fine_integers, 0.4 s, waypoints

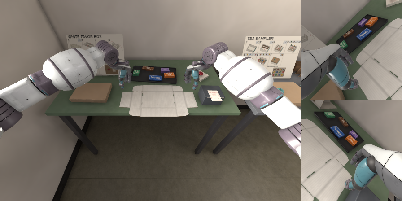R 845 -260 871, -17 -4 -98, 95 25 -18, 63, tips 21 16 153, 30 99 154, 6 100 154. L 848 165 875, -16 5 -99, -95 26 17, 61, tips 21 -17 153, 30 -99 155, 6 -99 154. Base. Head 0 47. Camera 218 0 1383, 68 0 -73, 0 -100 0
84495,-26022,87116,-18405,-23959,2087,6264,2140,1648,15332,2967,9928,15436,595,9977,15425,84775,16459,87535,18424,-24112,-2064,6101,2138,-1739,15306,2978,-9866,15459,594,-9892,15423,0,0,0,3,8190

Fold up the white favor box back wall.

84577,-26184,84440,-18511,-23876,2076,6300,2160,1645,15333,2969,10008,15472,591,9989,15398,84823,16334,84768,18461,-24108,-2038,6161,2154,-1698,15294,2975,-9875,15462,592,-9842,15419,14,-1,0,-4,8192
